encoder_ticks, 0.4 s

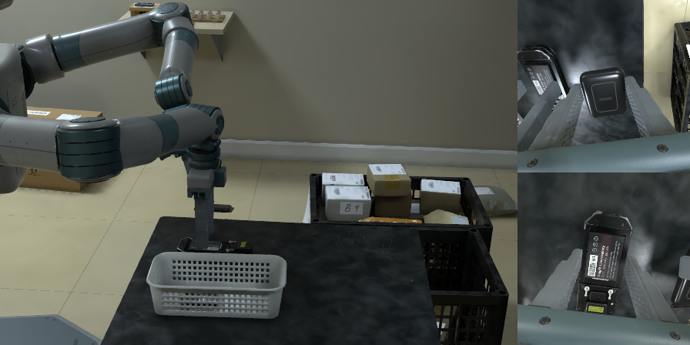R joints 109 51 -111 114 -82 80 -108, 549 -284 46, 0 0 -100, 21 98 0, 57. L joints 106 6 -103 105 83 -60 93, 554 -159 66, 25 -31 -92, 20 94 -26, 57. Torso joints 512. Camera 511 -1777 840, 9 91 -40, 100 -10 1
3287,2629,786,3345,1118,2958,822,57,3249,2113,874,3241,2995,1369,3110,57,512

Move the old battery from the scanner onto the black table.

3270,2628,780,3347,1099,2943,827,57,3249,2113,874,3242,2995,1369,3110,47,512
